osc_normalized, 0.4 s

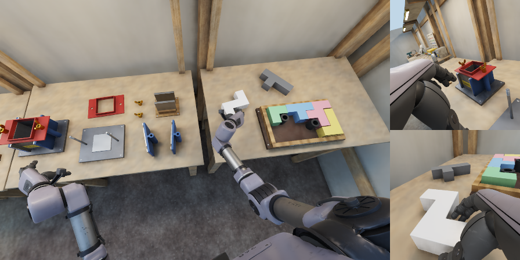R 498 -392 43, 62 -11 -78, -17 -99 1, 63, tips 15 8 124, 24 86 126, 5 85 126, -11 40 66, -27 38 59. L 536 424 233, 45 1 -89, -61 -72 -32, 96, tips 15 12 123, 26 -105 124, 5 -106 125, -16 -106 122, -40 -102 103. Base. Camera 210 -25 877, 32 -16 -93, -45 -89 0

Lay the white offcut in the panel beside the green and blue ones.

[0.001, 0.000, -0.007, 0.000, 0.000, 0.000, -0.01, 0.000, 0.028, 0.000, -0.003, -0.039, 0.000, 0.000, -0.048, 0.000, 0.000, 0.000, 0.000, 0.000, 0.000, 0.000, 0.000, 0.000, 0.000, 0.000, 0.000, 0.000, -1.00, 0.000, 0.000, 0.000, 0.000, 0.000, 0.000, 0.000, 0.000, 0.000, 0.000, 0.000, 0.000, 0.000, 0.000, 0.000, 0.000, 0.000, 0.000]
